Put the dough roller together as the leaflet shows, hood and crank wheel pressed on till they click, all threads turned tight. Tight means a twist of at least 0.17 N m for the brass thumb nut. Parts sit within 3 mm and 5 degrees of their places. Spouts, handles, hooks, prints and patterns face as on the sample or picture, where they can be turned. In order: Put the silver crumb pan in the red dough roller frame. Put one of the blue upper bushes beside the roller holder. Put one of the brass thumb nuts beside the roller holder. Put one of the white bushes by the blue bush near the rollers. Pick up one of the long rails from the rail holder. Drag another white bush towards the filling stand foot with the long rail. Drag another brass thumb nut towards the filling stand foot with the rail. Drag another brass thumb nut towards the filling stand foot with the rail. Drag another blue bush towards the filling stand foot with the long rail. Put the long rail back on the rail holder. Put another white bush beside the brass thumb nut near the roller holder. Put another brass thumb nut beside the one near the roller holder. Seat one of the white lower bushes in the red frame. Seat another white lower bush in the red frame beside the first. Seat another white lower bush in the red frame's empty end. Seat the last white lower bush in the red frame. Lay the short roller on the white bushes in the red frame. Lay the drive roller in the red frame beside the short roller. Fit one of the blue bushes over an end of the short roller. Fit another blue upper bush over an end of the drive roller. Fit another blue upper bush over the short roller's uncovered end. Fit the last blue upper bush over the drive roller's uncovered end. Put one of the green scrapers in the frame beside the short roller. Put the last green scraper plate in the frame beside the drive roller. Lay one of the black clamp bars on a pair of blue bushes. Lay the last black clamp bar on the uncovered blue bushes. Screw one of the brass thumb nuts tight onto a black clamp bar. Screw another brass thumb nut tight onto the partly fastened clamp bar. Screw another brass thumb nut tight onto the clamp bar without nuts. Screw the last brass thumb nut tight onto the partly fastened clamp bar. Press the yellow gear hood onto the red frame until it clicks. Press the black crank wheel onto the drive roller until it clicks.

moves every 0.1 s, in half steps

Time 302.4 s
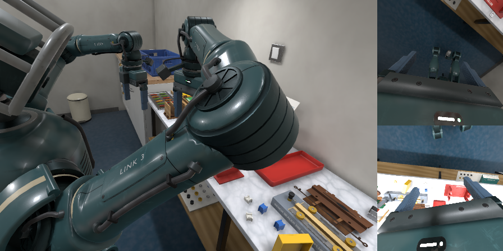C528 R505563368501600499431501572110e513521295 L452576427500600500569500428110e382533449

hold
R500494500 L500494500
R500482500e500482500 L500482500e500482500
R500464500e500464500 L500464500e500464500
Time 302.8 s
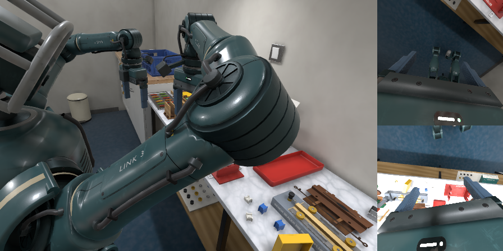C528 R505560368501600499431501572110e512520295 L452573427500600500569500428110e382532449

R500450500e500454500 L500452500e500454500
R500448500e499454502 L500448500e501454498
R500452500e499456502 L500450500e501454498
R500456500e500456500 L500456500e500456500
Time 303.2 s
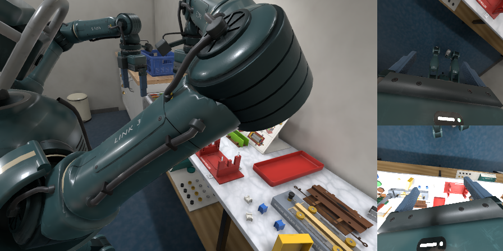C528 R505550368501600499431501572110e512511295 L452562427500600500569500428110e382522449

R500458500e500456500 L500460500e500458500
R500468500e501460498 L500468500e499460502
R500484500e503472499 L500482500e499474502
hold
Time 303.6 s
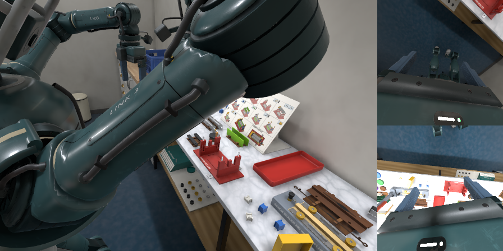C528 R505544368501600499431501572110e512503295 L452557427500600500569500428110e382514449

hold
L500500500
hold
R498498499500500500464 L500500500500500500464
R500506494 L493506502
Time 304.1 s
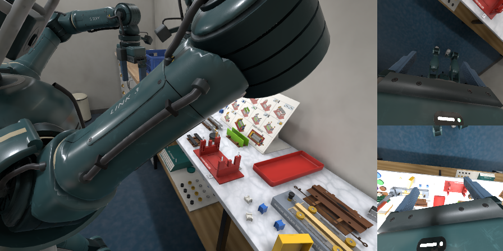C528 R505544368501600499431501572105e513502295 L452557427500600500569500428109e382514449

R503518486 L483514504
R508540469 L466530510
R511558451 L449546514
R513580434e523548431 L430562520
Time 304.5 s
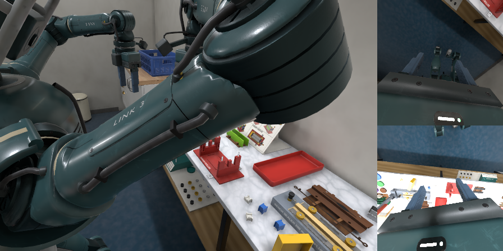C528 R506552362501600499431501572074e516507289 L445563429500600500569500428074e375518452

R515594422e521560420 L417574526
R518600417e517572412 L407582528
R518602415e513584413 L406584527
R518604417 L406584527
